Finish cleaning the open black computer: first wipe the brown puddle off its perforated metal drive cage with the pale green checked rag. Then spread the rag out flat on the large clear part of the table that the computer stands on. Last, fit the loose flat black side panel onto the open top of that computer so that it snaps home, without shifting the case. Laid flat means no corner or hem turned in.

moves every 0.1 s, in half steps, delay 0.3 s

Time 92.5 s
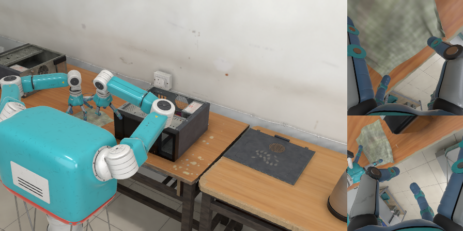C531 R424734644484591539460530413030t500478623i596500608m500521623r406500611e494704590 L384772689499600500572501430092t500554623i592500612m500449624r407500612e316719666

L502510491r498500498
hold
Lr497500498
hold
L499498498r499500498
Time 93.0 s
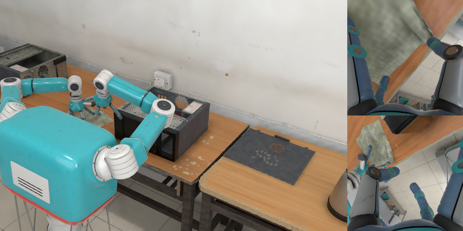C531 R424734644484591539460530413030t500478623i596500608m500521623r406500611e494704590 L385776685499600500565501424093t500553623i592500612m500447624r406500610e315721665

L499504498
L499508498
L497514497r500500501
L497520497r501500501
L497516497r500500501
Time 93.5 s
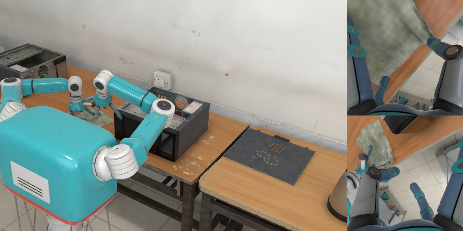C531 R424734644484591539460530413030t500478623i596500608m500521623r406500611e494704590 L385777685500600500565501424093t500553623i592500612m500447624r405500608e315721665

L499510498
L499504498r499500499
hold
hold
hold
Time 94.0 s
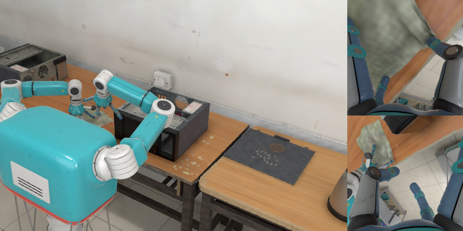C531 R424734644484591539460530413030t500478623i596500608m500521623r406500611e494704590 L385781685500600500565500424093t500553623i592500612m500447624r404500609e315723665

L498498499
L498500499
L499504498
L499506498
L499506498
L500504500
L499498498
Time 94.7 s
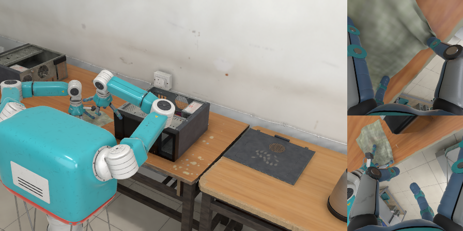C531 R424734644484591539460530413030t500478623i596500608m500521623r406500611e494704590 L385782685499600500565501424093t500553623i592500612m500447624r404500608e315724665

hold
Lm500500499
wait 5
L500500500
hold
Lt500502500m500498500
L499502498500500500500t500503500m500497500
L501502496m500498500
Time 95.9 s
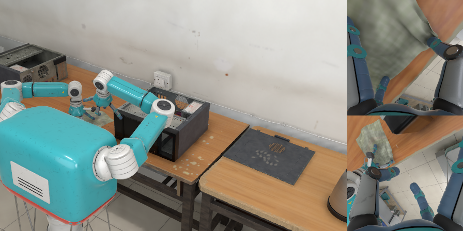C531 R423734644484591539460530413030t500478623i596500608m500521623r406500611e494704590 L385783685500600500565500424095t500554623i592500612m500446623r404500608e315724665

L502500493t500506500m500496501
L502500493t500504500m500498501
L503502495t500508499m500494500
L503502495t500505500m500496500
L504502493t500509499m500491500
L504502493t500505500m500494500
L502502493t500509499m500490499
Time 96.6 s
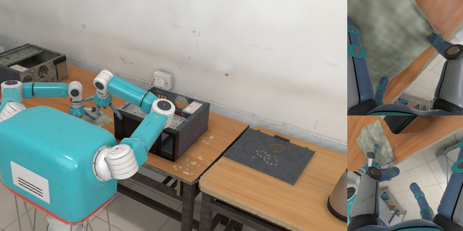C531 R423734644484591539460530413030t500478623i596500608m500521623r406500611e494704590 L386783684500600500565500424105t500560623i592500612m500442623r404500608e316724665

L503500495t500505499
L503500495t500508498m500490498
L502502493m500495499
L502500493t500505499m500496500
L502500493t500502500m500498500
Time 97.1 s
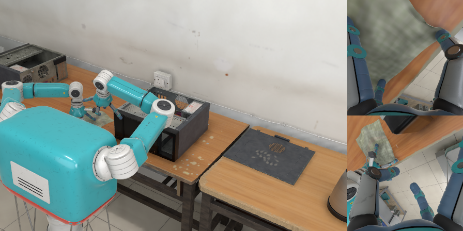C531 R423734644484591539460530413030t500478623i596500608m500521623r406500611e494704590 L387783683500600500565500424125t500569622i592500612m500431623r404500608e316725665

L503500495t500501501m500497500
L503500495t500498502
L501502496t500497502
Lt500497502m500501501
Lt500497502
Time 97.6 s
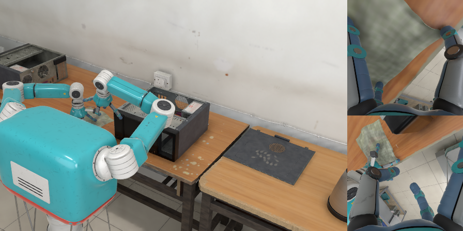C531 R423734644484591539460530413030t500478623i596500608m500521623r406500611e494704590 L388783681500600500565500424126t500574622i592500612m500425622r404500608e317725665

Lm500503501
Lm500503501
Lm500503502
Li502500498m500503502
Lm500504502
Lt500498500i504500496
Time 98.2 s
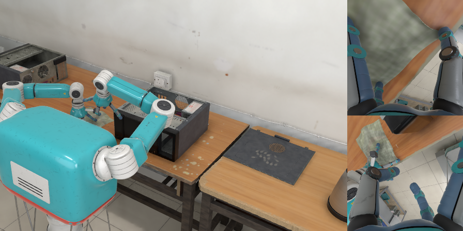C531 R423734644484591539460530413030t500478623i596500608m500521623r406500611e494704590 L388783681501600499565499424126t500572624i592500612m500425622r404500608e317725665

Lm500505501
Lt500499500
L498500499
L499488498m500505501
L500472500t500498501
L502456506t500500501m500500499
L508452514502498499500t500499500m500501500
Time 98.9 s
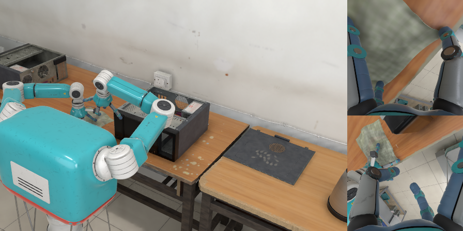C531 R423734644484591539460530413030t500478623i596500608m500521623r406500611e494704590 L388782681500600500565500424126t500572623i592500612m500429624r404500608e317725666

L518466535502496499500t500495501i503500497m500506502r502500502
L528482555501494498500t500497499i504500496m500502500r499500500
L534492570502490499500t500499500i504500497m500504501r500500501
L537496575502490499500t500503499m500497499r499500500
L538498577504490499500t500499500m500499500
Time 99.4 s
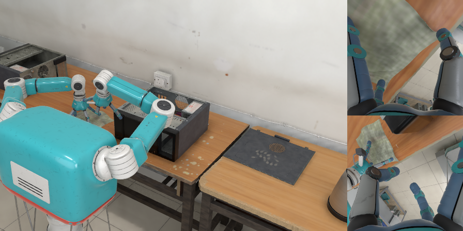C531 R424734644484591539460530413030t500478623i596500608m500521623r406500611e494704590 L392774689501600501567500426121t500568624i592500612m500434625r404500609e322722668

L538498577504490499500t500495501i500500499m500506501r501500501
L538498577504490499500t500495499i501500499m500503499r500500499
L534498571504490499500t500496499r499500499
L526498557504492499500t500497499m500501498r499500499
L516498537t500501500m500501500
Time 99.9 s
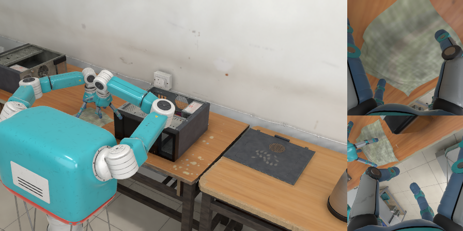C531 R423734644484591539460530413030t500478623i596500608m500521623r406500611e494704590 L402774710501600502575501433115t500565624i595500610m500437625r405500610e340722671

L509498516502498499500t500496501i498500502m500508501r499500499
Lt500499500i499500500m500501500r498500498
Lt500496501i499500501m500506501r499500499
Lt500501499i500500499m500497499r497500497
L498498501i503500498
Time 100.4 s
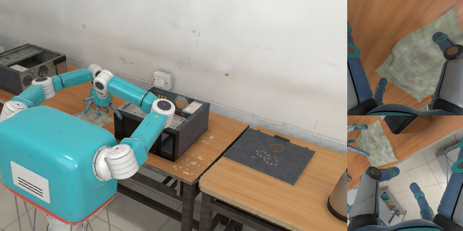C531 R424734644484591539460530413030t500478623i596500608m500521623r406500611e494704590 L407774719501600503577501436107t500561624i596500609m500441624r406500610e351721671

L498504501
L499512498i502500498r498500498
L499522498
L500524500
L500520500
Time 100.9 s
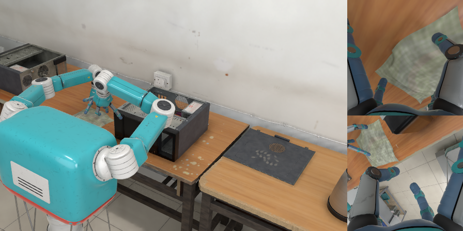C531 R424734644484591539460530413030t500478623i596500608m500521623r406500611e494704590 L407776720501600503577501436110t500562623i596500609m500439623r406500610e351722670

L499514498
Lr498500498
hold
hold
Lr498500498
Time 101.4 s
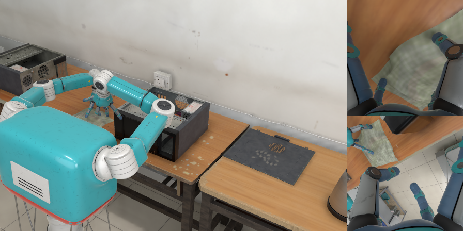C531 R424734644484591539460530413030t500478623i596500608m500521623r406500611e494704590 L407781720501600503577501436110t500562623i596500608m500438623r407500611e352724670

L498498499
L498500499
L499504498r498500498
L499506498
L499506498r498500498
L500504500
L499496498
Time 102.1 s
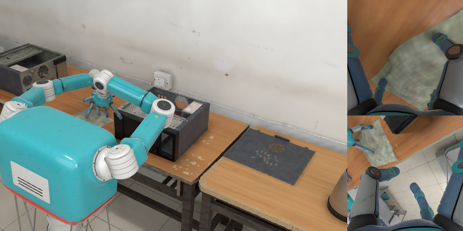C531 R424734644484591539460530413030t500478623i596500608m500521623r406500611e494704590 L407782720501600503577501436110t500562623i596500608m500438623r409500613e352725670

L499496498t500499501
hold
hold
hold
hold
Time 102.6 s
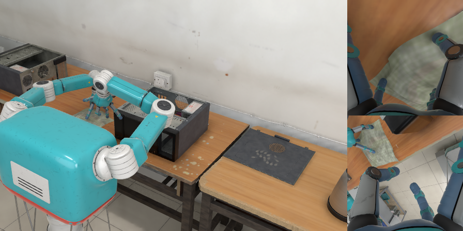C531 R424734644484591539460530413030t500478623i596500608m500521623r406500611e494704590 L407783720501600503577501436110t500562623i596500608m500438623r410500614e352725670

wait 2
L500500500499500498500t500500499m500499500
L501500502
L501500504t500502500m500498500
L505498509m500498500
L508498512t500502501
L509498516t500504500m500497500
L509500518t500503500m500498500
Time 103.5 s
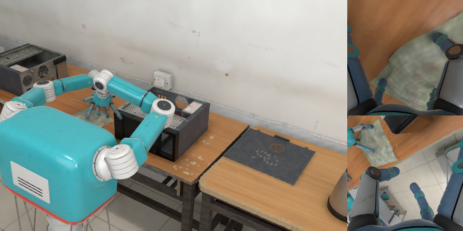C531 R423734644484591539460530413030t500478623i596500608m500521623r406500611e494704590 L407783720502600503577500436113t500563623i596500608m500437623r410500614e353725670

L509498518t500504500m500496500
L511498516t500502500m500498500
L508500512t500503500m500498500
L504500507
L501498504
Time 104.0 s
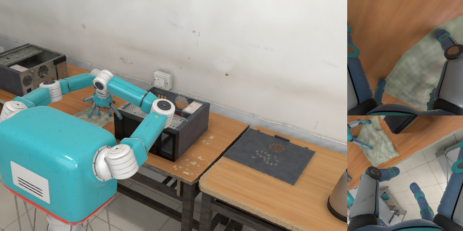C531 R424734644484591539460530413030t500478623i596500608m500521623r406500611e494704590 L410783725502600502577500436123t500569623i596500608m500433623r410500614e363724668

Lt500499500
Lt500498500
Lt500497500
Lt500497501
L498486499
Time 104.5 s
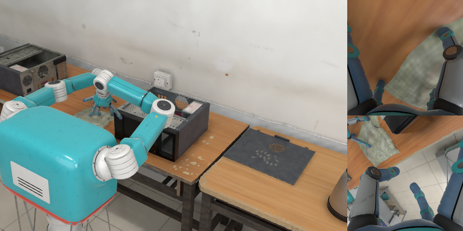C531 R424734644484591539460530413030t500478623i596500608m500521623r406500611e494704590 L411784727502600502577500436126t500571622i596500608m500431623r410500614e367723667

L498470499502498501500
L499450496
L494436493
L477430486499500498500
L456430477500498494500
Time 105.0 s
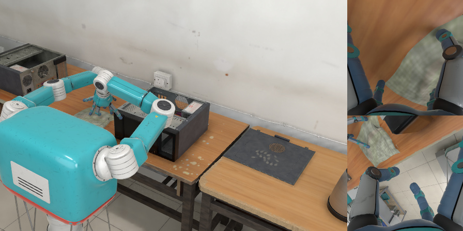C531 R424734644484591539460530413030t500478623i596500608m500521623r406500611e494704590 L411778727502600504578501437124t500568623i596500608m500431623r410500614e364721668

L435434466502498491500
L422436457502498491500
L419434454500500492500
L417434454499500490500
L414434453499498490500
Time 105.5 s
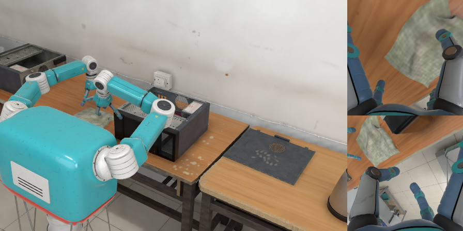C531 R423734644484591539460530413030t500478623i596500608m500521623r406500611e494704590 L397760720507600506578498438124t500568623i596500608m500431623r410500614e338715671

L414434453501498489500
L417432454501500489500
L417432454499500490500
L417434454499498490500
L417436456501498489500
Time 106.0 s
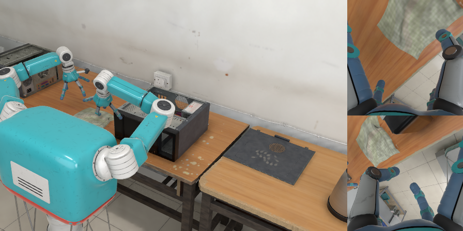C531 R423734644484591539460530413030t500478623i596500608m500521623r406500611e494704590 L375742708516598508578492438124t500568623i596500608m500431623r410500614e308706662

L432444463500500492500
L451458472500500494500
L471476485
hold
hold
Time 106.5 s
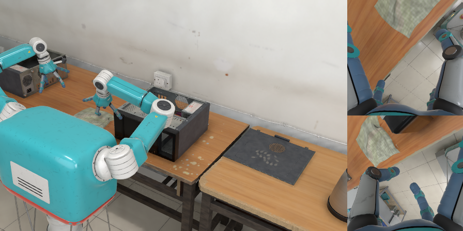C531 R423734644484591539460530413030t500478623i596500608m500521623r406500611e494704590 L355727697524597509578486439124t500568623i596500608m500431623r410500614e290693646

hold
L519512501499492502500
L541528505498484507500
L567546511495476512500
L585560514494470514500
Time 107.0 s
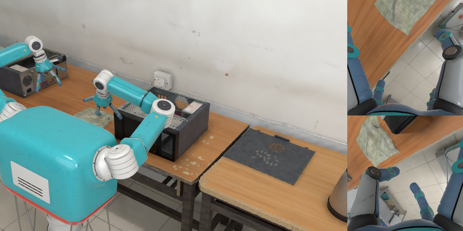C531 R423734644484591539460530413030t500478623i596500608m500521623r406500611e494704590 L355727697524597509580486441124t500568623i596500608m500431623r410500614e290693646

L593564514494466516500
L593564514496466516500
L591564514495466514500
L591564514495466514500
L591564514495466514500
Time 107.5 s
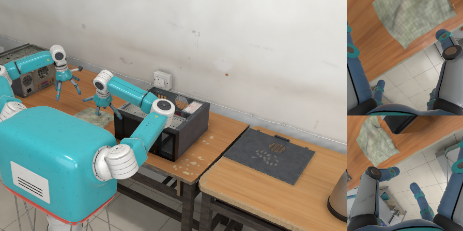C531 R424734644484591539460530413030t500478623i596500608m500521623r406500611e494704590 L378743701508599508594495466124t500568623i596500608m500431623r410500614e311707664

L589564515495466514500
L582562513495470514500
L574560511497474511500
L554554508500484506500
L535550505501494502500
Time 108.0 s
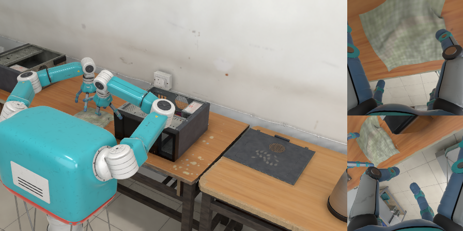C531 R424734644484591539460530413030t500478623i596500608m500521623r406500611e494704590 L402762705493600502600508497124t500568623i596500608m500431623r410500614e342717671

L519538503
L511526501
L506512498
hold
hold
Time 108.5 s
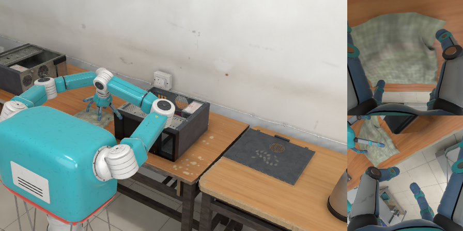C531 R424734644484591539460530413030t500478623i596500608m500521623r406500611e494704590 L412775706489599500599511505124t500568623i596500608m500431623r410500614e355722670

hold
L499504498
L499510496
L499514496
L501512496
hold
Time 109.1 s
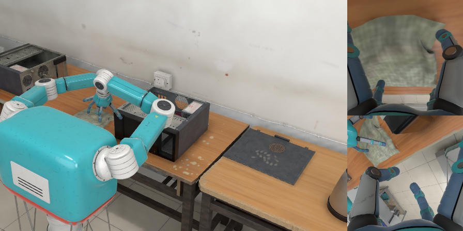C531 R424734644484591539460530413030t500478623i596500608m500521623r406500611e494704590 L412777706490599500599510505124t500568623i596500608m500431623r410500614e354723670

L499498498
hold
hold
L499498498
L499500498
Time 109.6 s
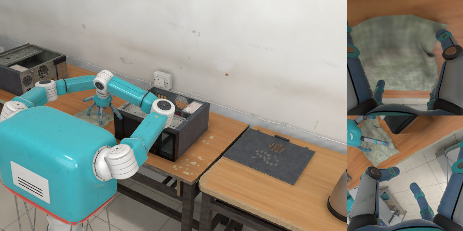C531 R424734644484591539460530413030t500478623i596500608m500521623r406500611e494704590 L412779706490599500599510505124t500568623i596500608m500431623r410500614e354724670

L499502498
L500504500
L500504500
L498506499
L498506499
L499504498
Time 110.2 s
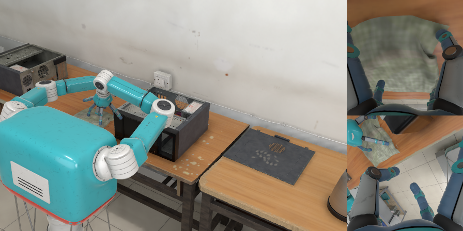C531 R424734644484591539460530413030t500478623i596500608m500521623r406500611e494704590 L412781706490599500599510505124t500568623i596500608m500431623r410500614e355725670

L499496498
Lt500501500
hold
hold
hold
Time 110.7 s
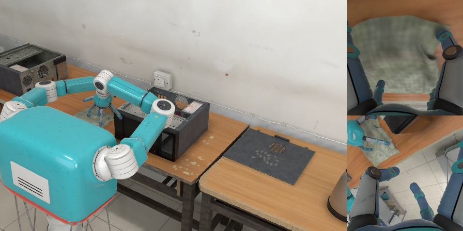C531 R424734644484591539460530413030t500478623i596500608m500521623r406500611e494704590 L412781706490599500599510505124t500569623i596500608m500431623r410500614e354725670

hold
L499498498
Lt500499500
L500500500499500502500
L501502502
L502502506
L503502512
L504500515
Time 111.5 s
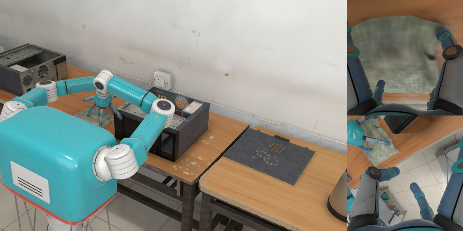C531 R423734644484591539460530413030t500478623i596500608m500521623r406500611e494704590 L413781706489599500599511505124t500568623i596500608m500431623r410500614e356725669

L506500515t500501500
L506500513
L503500510
L502500506
hold
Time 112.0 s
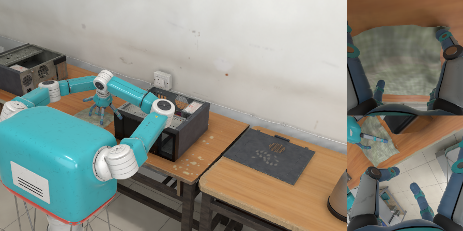C531 R423734644484591539460530413030t500478623i596500608m500521623r406500611e494704590 L414781709489599499599511504124t500568623i596500608m500431623r410500614e360724669

hold
L500486500
L498468501500498500500
L496448499
L490434494502502499500
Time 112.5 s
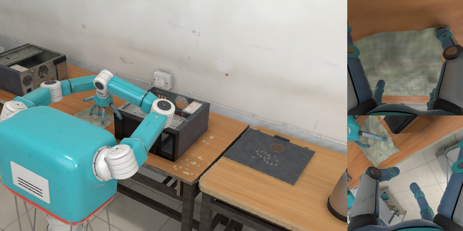C531 R423734644484591539460530413030t500478623i596500608m500521623r406500611e494704590 L415781710489599499599511504124t500569623i596500608m500431623r410500614e361724669

L472430487503506497500
L449432479504510493500
L428436472506514490500
L416436467506516490500
L412438466506518490500
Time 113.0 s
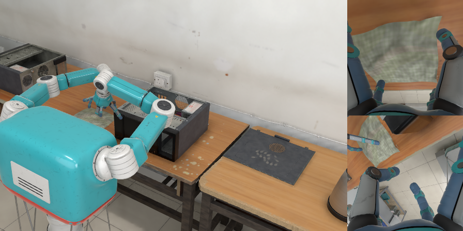C531 R424734644484591539460530413030t500478623i596500608m500521623r406500611e494704590 L410766709491600502600509502125t500569623i596500608m500431623r410500614e349717671

L412438466506520490500
L409436465507520488500
L409436465507518488500
L410436467505518488500
L412438466506518490500
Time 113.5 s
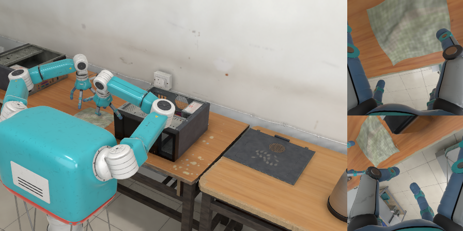C531 R424734644484591539460530413030t500478623i596500608m500521623r406500611e494704590 L387749700502600509599499485125t500569623i596500608m500431623r410500614e317708666

L410438467506518490500
L412438466505518488500
L430448474506514490500
L451462480505510495500
L475480490501506498500
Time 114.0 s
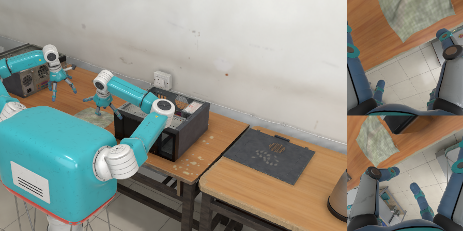C531 R423734644484591538460530413030t500478623i596500608m500521623r406500611e494704590 L363732691515598515594490468125t500569623i596500608m500431623r410500614e290694647

hold
L498498501
hold
hold
Rt500503502i494500505m500499502r506500505
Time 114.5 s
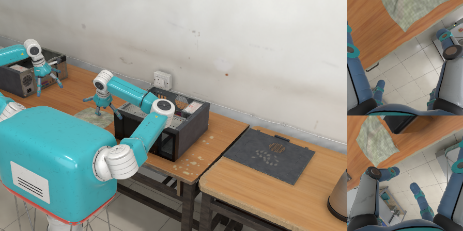C531 R423734644484591539460530413030t500478623i596500608m500521623r406500611e494704590 L354726688520597516591487461125t500569623i596500608m500431623r410500614e285687638

Rt500522499i468500519m500498505r529500517
Rt500538492i441500523m500497506r554500521
Rt500538487i433500516m500497505r563500515
Ri451500506m500496502r546500506
hold
Rm500498500r511500499
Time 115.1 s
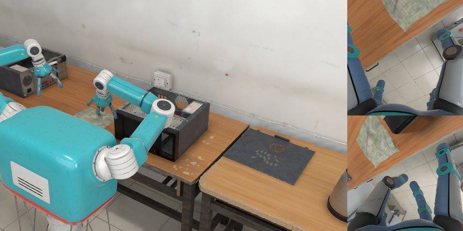C531 R423734644484591539460530413000t500511618i549500631m500521629r450500631e494704590 L354726688520597516591488461125t500569623i596500608m500431623r410500614e285687638

Rt500504497i494500499r508500499
R501498498500502500500t500503498i494500499m500498500r508500499
R515498488500516506500
R533496476499534513500i497500500m500498500
R553496465500554521500t500506495m500498500
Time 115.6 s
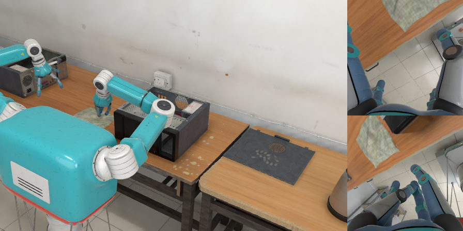C531 R424734644484591539459530414000t500518615i521500631m500523631r479500631e494704590 L354726688520597516591488461125t500569623i596500608m500431623r410500614e285687638

R567496457499568527500m500498500
R572496451498574530500m500498500
R572496451498574530500
R572496451498576530500m500496499
R572496451498576530500t500503497
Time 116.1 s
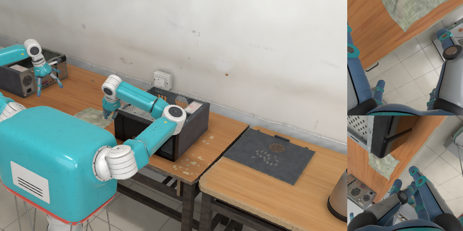C531 R439733635488588545417516447000t500519614i518500631m500526632r482500631e508709582 L354726688520597516591487461125t500569623i596500608m500431623r410500614e285687638

R572496453498576530500
R572496453498576530500t500506495e545498446
R570496452498574530500m500496500e546486440
R570496452498574530500e541494439
R572496453498576530500t500503497m500496500e543486430
